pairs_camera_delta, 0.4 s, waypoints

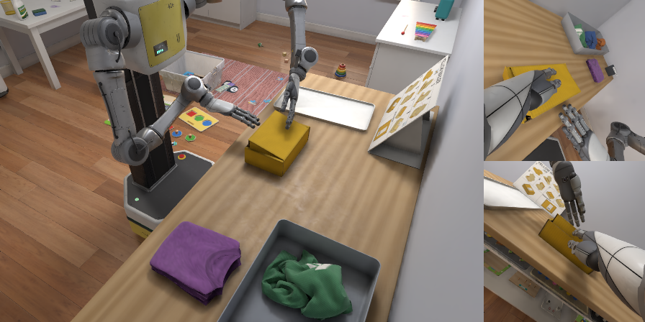R -27 -133 1366, 32 78 54, 86 0 -51, 40, tips 30 105 101, 29 155 105, 4 167 108, -19 156 105. L 105 -222 1269, -91 40 -2, -40 -89 22, 39, tips 30 -105 101, 29 -155 105, 5 -165 111, -19 -157 103. Base. Camera 1633, 0 -73 -68

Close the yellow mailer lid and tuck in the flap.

R: position x=-3 y=-3 z=+0 rotation rx=+0.0 ry=-0.1 rz=+0.1 grip=-1 thumb thumb_x=+0 thumb_y=+0 thumb_z=+0 middle middle_x=+0 middle_y=+0 middle_z=+1 | L: position x=-1 y=+10 z=+11 rotation rx=+1.0 ry=-0.5 rz=+0.5 grip=-1 thumb thumb_x=+0 thumb_y=+0 thumb_z=+0 middle middle_x=+0 middle_y=+0 middle_z=+0 ring ring_x=-8 ring_y=+2 ring_z=+2 | base forward=+0 left=+0 turn_left=+0.0
